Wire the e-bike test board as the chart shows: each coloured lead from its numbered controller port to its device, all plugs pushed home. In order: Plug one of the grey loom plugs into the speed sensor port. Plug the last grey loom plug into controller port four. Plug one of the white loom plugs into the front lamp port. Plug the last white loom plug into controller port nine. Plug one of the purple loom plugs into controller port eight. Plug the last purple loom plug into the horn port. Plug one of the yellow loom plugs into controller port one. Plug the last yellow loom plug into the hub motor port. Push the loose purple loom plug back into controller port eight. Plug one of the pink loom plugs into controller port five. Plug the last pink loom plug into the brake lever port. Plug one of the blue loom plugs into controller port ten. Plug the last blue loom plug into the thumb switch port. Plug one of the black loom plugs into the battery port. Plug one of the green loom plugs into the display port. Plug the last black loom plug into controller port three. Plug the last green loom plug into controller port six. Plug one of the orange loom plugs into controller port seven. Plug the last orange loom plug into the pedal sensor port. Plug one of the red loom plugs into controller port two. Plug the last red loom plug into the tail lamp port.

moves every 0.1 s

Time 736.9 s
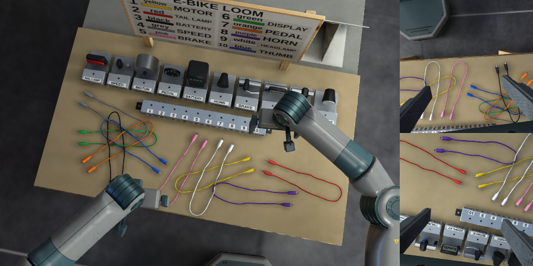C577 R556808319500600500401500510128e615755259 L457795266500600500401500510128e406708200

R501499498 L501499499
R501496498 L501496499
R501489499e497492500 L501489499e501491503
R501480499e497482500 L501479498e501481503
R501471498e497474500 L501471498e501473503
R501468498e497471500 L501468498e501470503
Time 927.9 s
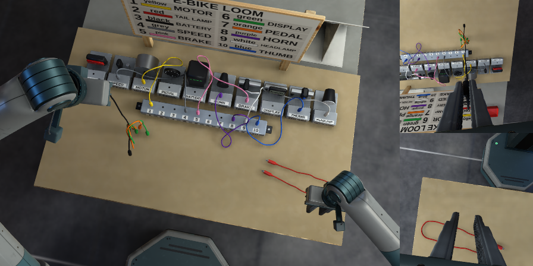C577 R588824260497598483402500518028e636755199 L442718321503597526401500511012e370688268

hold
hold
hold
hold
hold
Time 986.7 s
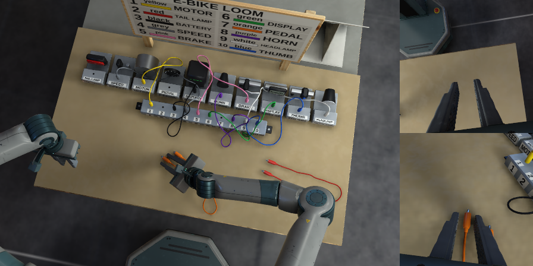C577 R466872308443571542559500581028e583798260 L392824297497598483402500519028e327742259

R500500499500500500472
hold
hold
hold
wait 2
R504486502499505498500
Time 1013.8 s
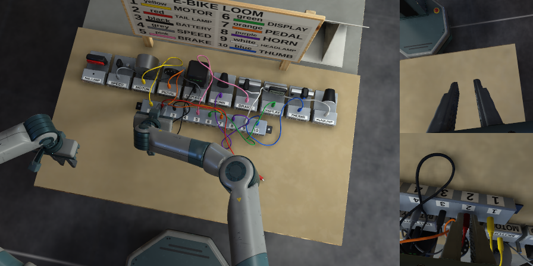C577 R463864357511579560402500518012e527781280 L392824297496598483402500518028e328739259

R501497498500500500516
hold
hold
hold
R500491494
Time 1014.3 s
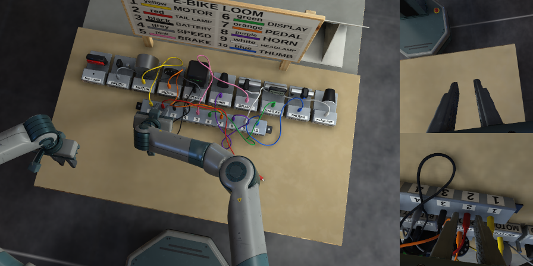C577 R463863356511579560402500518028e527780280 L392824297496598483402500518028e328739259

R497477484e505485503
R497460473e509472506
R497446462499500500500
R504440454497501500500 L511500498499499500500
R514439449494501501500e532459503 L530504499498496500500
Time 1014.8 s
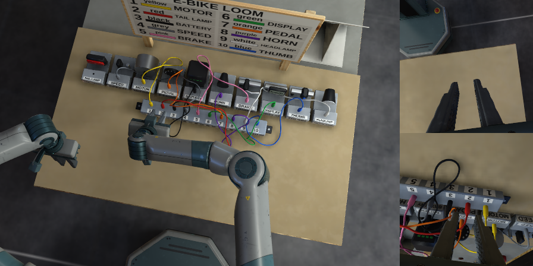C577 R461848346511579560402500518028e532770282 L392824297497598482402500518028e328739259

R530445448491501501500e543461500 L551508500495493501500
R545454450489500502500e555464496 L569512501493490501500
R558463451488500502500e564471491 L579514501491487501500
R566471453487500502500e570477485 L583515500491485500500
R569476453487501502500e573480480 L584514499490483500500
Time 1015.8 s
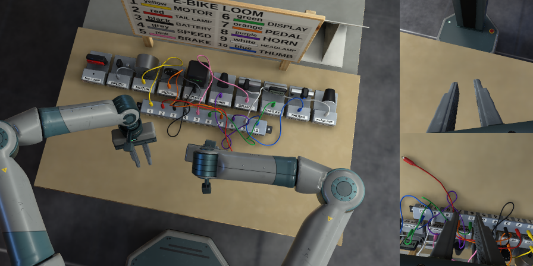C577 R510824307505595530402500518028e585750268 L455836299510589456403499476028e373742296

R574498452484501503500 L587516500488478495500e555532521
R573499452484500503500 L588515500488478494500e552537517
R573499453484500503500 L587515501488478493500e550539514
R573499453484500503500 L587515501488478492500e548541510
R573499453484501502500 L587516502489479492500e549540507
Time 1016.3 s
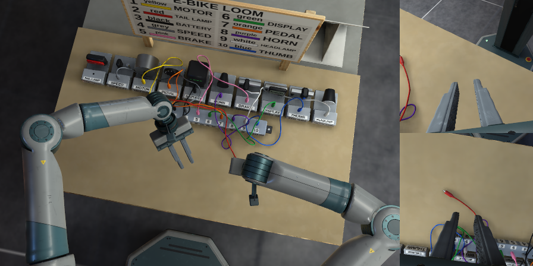C577 R540824289501600509402500518028e611750246 L490843299531579447414499449028e395756303

R573499453485501502500 L587516501490479492500e548540504
R572499453486500502500 L586516502490480492500e550540501
R572499453487500502500 L586516501491481491500e548543497
R571499453488500502500 L583518501493483491500e547551493
R569499454489500502500 L580522499494484492500
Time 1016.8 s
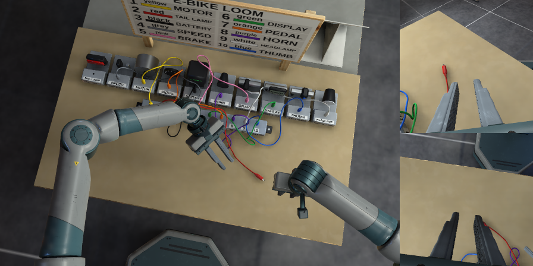C577 R566824273498600493402500519028e629751220 L522849300550568447428499430028e415772304

R563499458490500501500 L567528497495486493500
R554499464493500501500 L551533495497489494500
R539499473495500500500 L531531495498493496500
R522499484 L515520496
hold
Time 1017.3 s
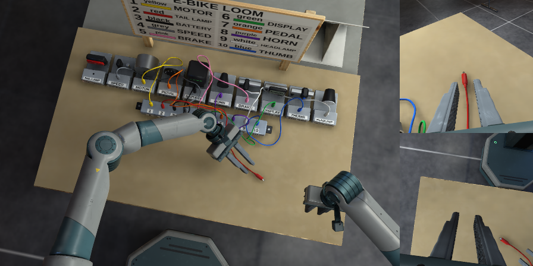C577 R588824260496599483402499519028e636753200 L543861298561562451438499422028e428788299

hold
L498500500
hold
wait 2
R498499500
R497499500
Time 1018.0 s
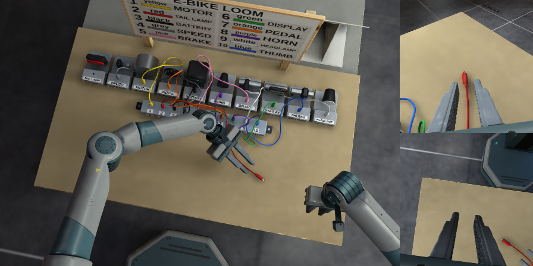C577 R588824260497598483402500519028e636753200 L543862298562562451438499421028e428789299

hold
hold
hold
L509506492501499500500
L519513485
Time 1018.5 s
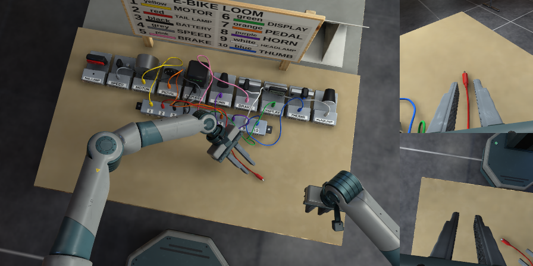C577 R588824260497598483402500519028e636753200 L544863298562562452439500421028e428789299

L526520479
L525522480500499499500
L519521485e521515489
L511517490e516512492
L504511495e511507495
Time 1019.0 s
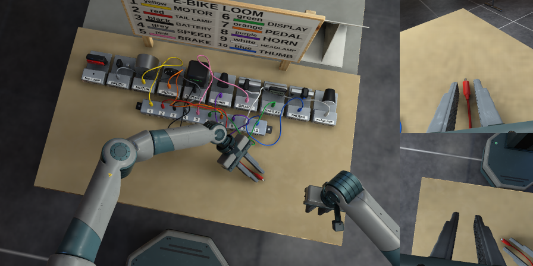C577 R588824260497598483402500519028e636753200 L552870292563561452439500420028e437795295

Le506505496
hold
L500500499501500500473
hold
hold
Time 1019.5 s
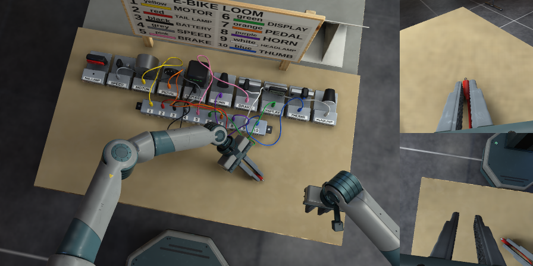C577 R588824260497598483402500519028e636753200 L553872291563561452439500420012e438795295

hold
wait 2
L494483503501500501500
L488466506502501502500
L482445511503503504500
L477434512504506506500
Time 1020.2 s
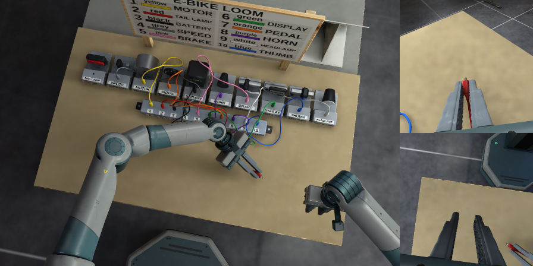C577 R588824260497598483402500519028e636753200 L549861294561564453438501421012e434788298

L475427513506508507500e491434517
L474425514507509508500e493429513
L471426516508509509500
L466429519509510510500
L458435525509510510500
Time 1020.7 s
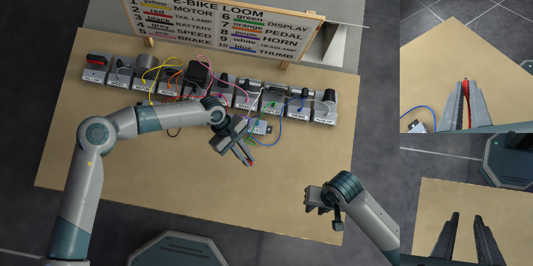C577 R588824260497598483402500519028e636753200 L538832300547576454429501429012e429760303

L449442530510511510500e487444500
L441453535511511510500
L435462539513512511500
L431469542514512511500
L429474543514513511500e480467496
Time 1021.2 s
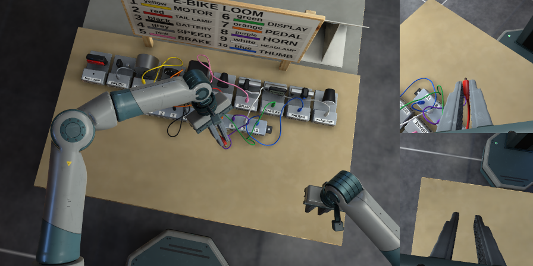C577 R588824260497598483402500519028e636753200 L514815315529588463419501441012e421740303

L428477544515513511500
L427480545515513511500
L426484545517514510500
L425488546517514509500e471479494
L425493546518514509500
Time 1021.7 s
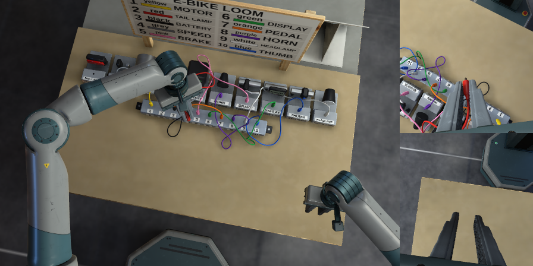C577 R588824260497598483402500519028e636753200 L488809332513597477410501456012e409729301

L424496546518514508500
L425497546518513508500e463489492
L425498546518513507500e460491491
L426498545519513506500e458493490
L426499545519513505500e454497489
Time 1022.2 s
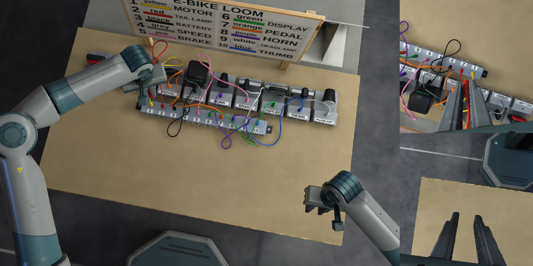C577 R588824260497598483402500519028e636754200 L456808352500600504403501475012e392724297

L426499544519513504500e453500488
L427499544518513503500e452503486
L428500544518512503500
L428499544518512502500
L428500544517511502500
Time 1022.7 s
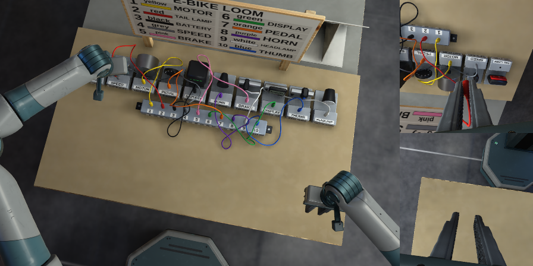C577 R588824260497598483402500519028e636754200 L427808370498596528400501493012e372725291

L429503543517511501500e455518483
L431511541516511500500e459522484
L435523537516510500500e462527485
L446541528515510499500e467534488
L458557519514509499500
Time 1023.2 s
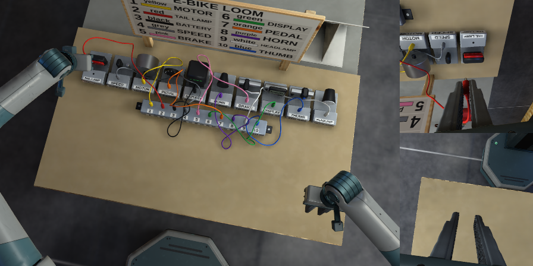C577 R587824260497599483402500519028e636753200 L401816386504588548400500508012e355734284

L471568511513509499500e476549492
L481574506512508498500e482554495
L489574505510507498500
L495572506509505498500
L499563506
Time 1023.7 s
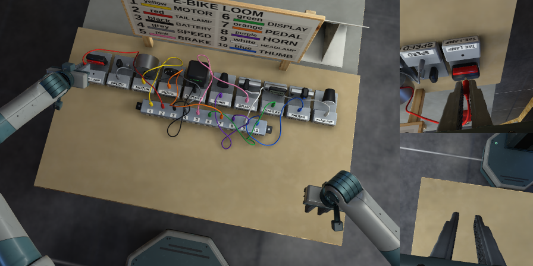C577 R587824260497599483402500519028e636754200 L394843389510581558402500517012e348753282

L502553504
L502539502
L501526500
L501514499
L501506498
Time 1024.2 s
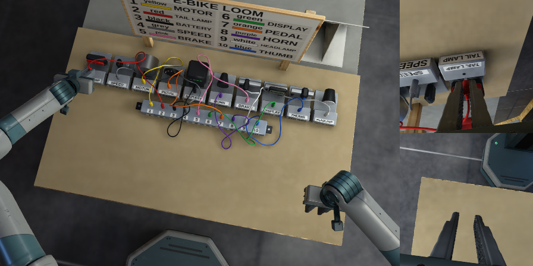C577 R587824260497598483402500519028e636754200 L394859390511579560402500518012e351763284

hold
hold
L500499499500501500500
L500499499
hold
hold
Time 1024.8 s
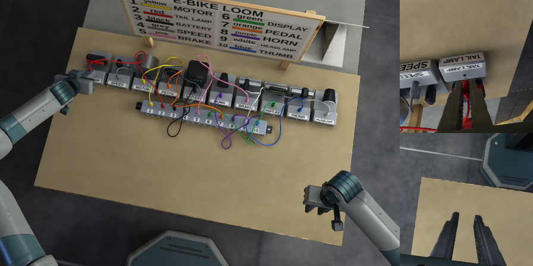C577 R587824260497598483402500519028e636754200 L394860390512579560402500519012e351764284

hold
hold
hold
L501499499
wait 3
L500501498
L500503498
L500506498e505503503
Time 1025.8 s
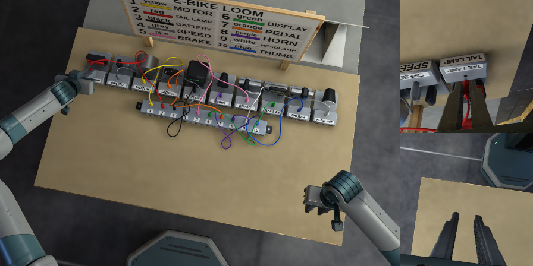C577 R587824260497598483402500519028e636754200 L394860390512579560402500519012e351764284

L500509498e507504505
L500514498
L500517498
L500516498
L499513498
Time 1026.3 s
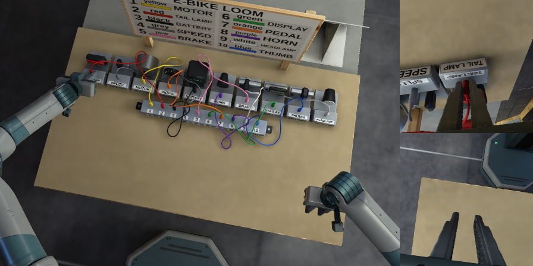C577 R588824260497599483402500519028e636754200 L394864390512578562402500519012e352766285

L500504498
L500498498
L500497498
L500496498
hold
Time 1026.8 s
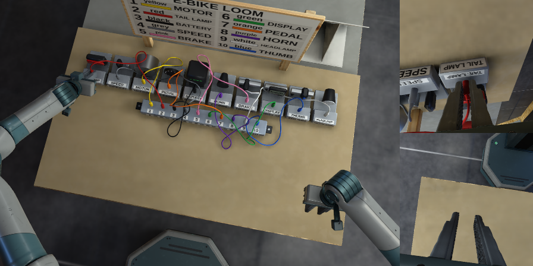C577 R587824260497598483402500519028e636754200 L394863390512579560402500519012e352765285

hold
hold
hold
L500497498501500500516
hold
hold
